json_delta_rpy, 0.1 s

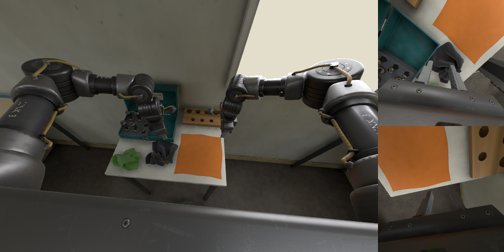R 532 -139 121, 0 0 -100, 100 -1 0, 40. L 477 166 149, 6 -9 -99, -90 -43 -2, 40. Base. Head 5 55. Camera 122 6 740, 57 5 -82, 9 -100 0

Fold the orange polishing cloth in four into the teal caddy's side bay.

{"right": {"position": {"x": 0.3, "y": 0.2, "z": -1.9}}, "left": {"position": {"x": 6.9, "y": -9.2, "z": -3.7}, "rotation": {"roll": 0.8, "pitch": 0.3, "yaw": -3.5}}}
